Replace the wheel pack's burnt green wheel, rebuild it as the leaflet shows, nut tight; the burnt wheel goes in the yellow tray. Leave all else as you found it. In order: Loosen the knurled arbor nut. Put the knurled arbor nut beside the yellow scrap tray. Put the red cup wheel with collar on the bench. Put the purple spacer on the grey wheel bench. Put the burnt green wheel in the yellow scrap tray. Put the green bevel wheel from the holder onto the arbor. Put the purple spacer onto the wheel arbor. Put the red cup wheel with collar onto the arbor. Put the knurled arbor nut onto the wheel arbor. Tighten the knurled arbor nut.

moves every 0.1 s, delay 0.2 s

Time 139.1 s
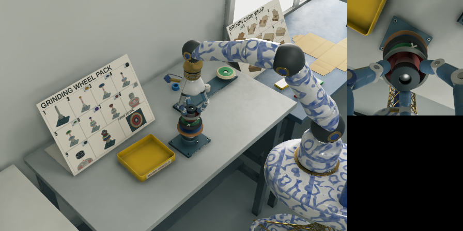C543 R518778554500600500580500559046t500469647i527515647m474515646e583694511

R500500500500541500500
R500500500500526500500t500506500i495497500m504497500
R500499500500511500500i495497500m505497500
Rt500502499i498499499m502498499
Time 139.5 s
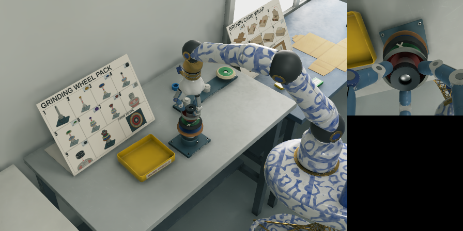C543 R518778555500600500600500490039t500473647i524514647m476514647e581696506

R500500500t500505498i494497497m506496497
Rt500509496i490495495m511493495
R500500500500491500500t500510496i487494494m512492494
R500499500500478500500i488494495
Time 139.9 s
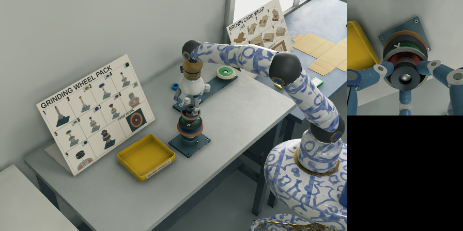C543 R517778554500600500598500480036t500474647i523513647m477513647e580696506

R500499500500463500500m512493495
R500499500500452500500t500508497i491494496m511495496
R500499500500446500500t500507498i492494497m510496497
R500499500500444500500t500508497i491494496m511495496
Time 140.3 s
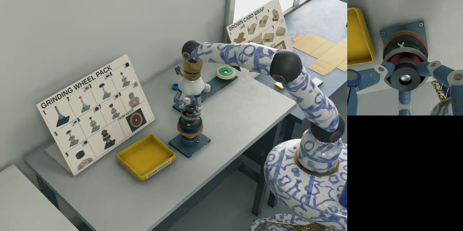C543 R517778555500600500599500512035t500475646i522513646m477512647e581695508

R501499500500444501500t500509497i490493496m512494495
R500499500500444501500i489493496m513493495
R500499500500444500500
R500499500500444500500m513494495
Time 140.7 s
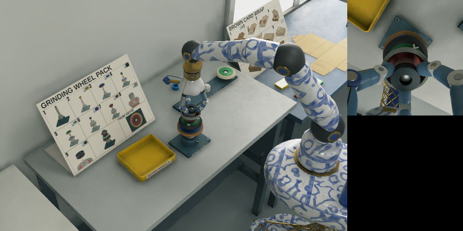C543 R517778554500600500559500581035t500475646i522513646m477513647e584693513

R500499500500444500500i489493495
R500499500500444500500e503498506
R500499500500444500500
R500499500500445500500
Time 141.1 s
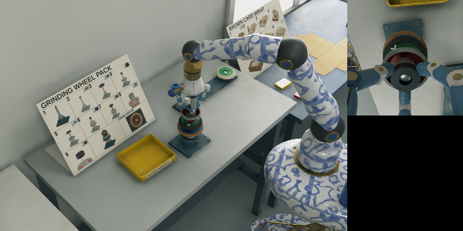C543 R518778554500600500479500598035t500475647i522513647m477513647e587692518

R500499500500445500500
R500499500500444500500
R499499500500444500500
R499499500500444500500
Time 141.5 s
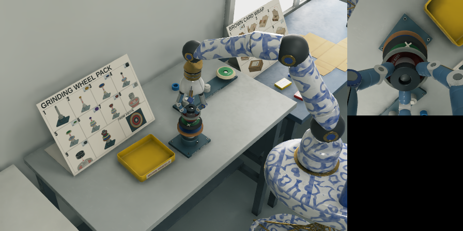C543 R518778554500600500413500550035t500475647i522513647m477513647e588691521

R499499500500444500500
R500499500500444500500
R500499500500444500500
R499499500500444500500
